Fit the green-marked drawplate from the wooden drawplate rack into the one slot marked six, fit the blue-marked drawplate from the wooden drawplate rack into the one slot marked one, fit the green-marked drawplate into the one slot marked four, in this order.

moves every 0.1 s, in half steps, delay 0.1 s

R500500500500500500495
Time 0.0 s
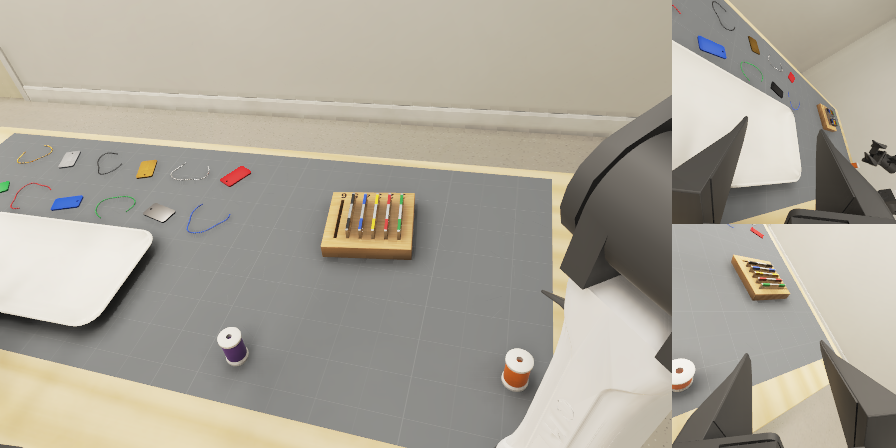C543 R548603339453541578547437561075 L367604366569535564567436463075

R497504506501496490500
R492512519500490474487
R489522535502482450500
R485530558501476424491
R482532570504472407500
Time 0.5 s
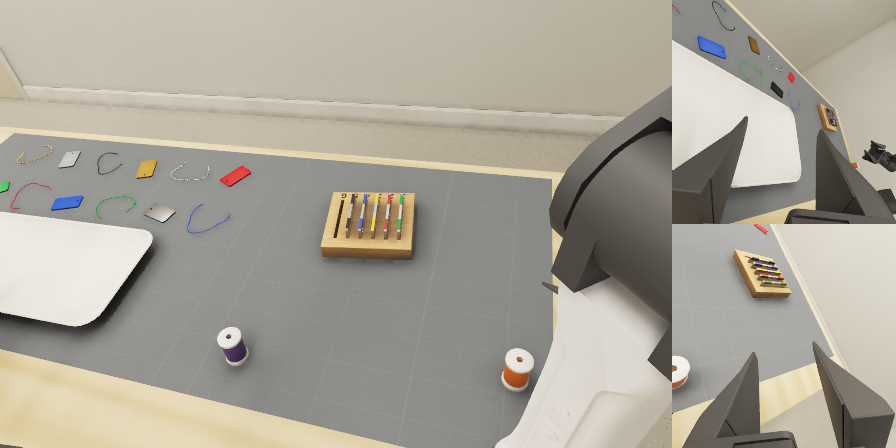C543 R546603341453544576539433563052 L367604366569535564567436463075

R481532576503470401491
R483526582505470399500
R488514587507472399490
R486510588509472399500
R484506588511470397491
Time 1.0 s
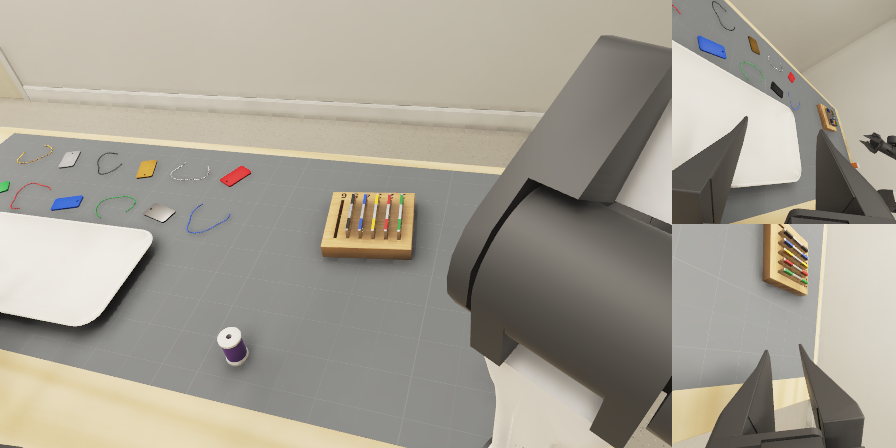C543 R539607352463562569488423563032 L367604366569535564567436463075

R484508590513468396500
R484512592511468399490
R484514592511466399500
R482510592513466398500
R480508592513466398500
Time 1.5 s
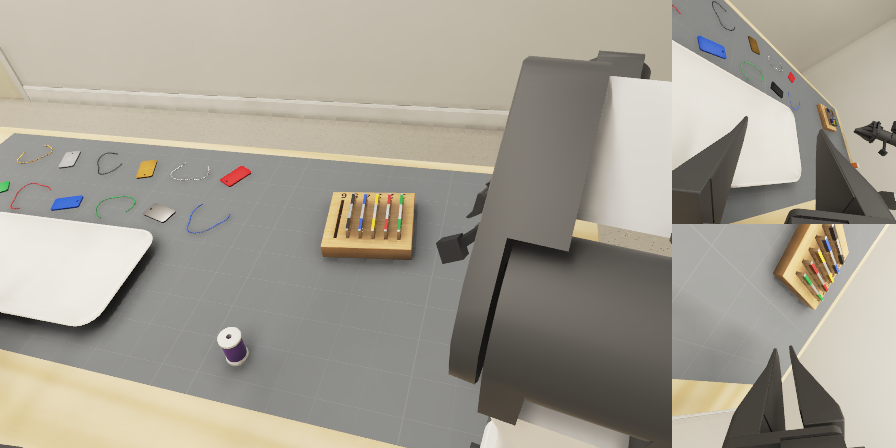C543 R530610364480574564441439552013 L367604366569535564567436463075

R476508594513466398500
R472508593513466400500
R466506591514464404500
R463504584513466415500
R464504573512468427500
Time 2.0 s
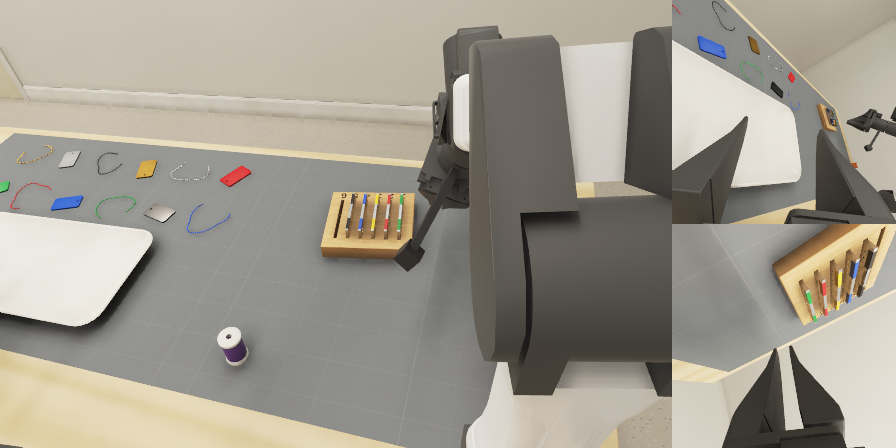C543 R520613377501576565409474532013 L367604366569535564567436463075

R467502559509474445500
R472500545509480461500
R481498534506486475500
hold
hold
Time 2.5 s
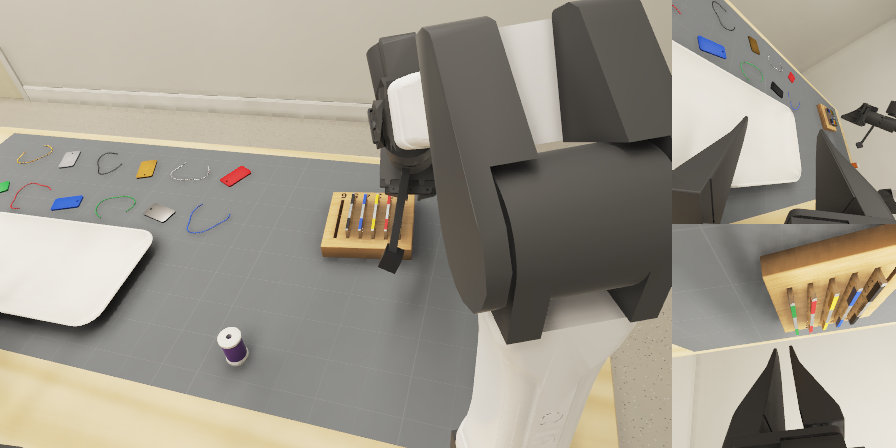C543 R514615383510573567402498518013 L367604366569535564567436463075

hold
R496494518
R485512515504502500500
R475532510502506502500
R471538511
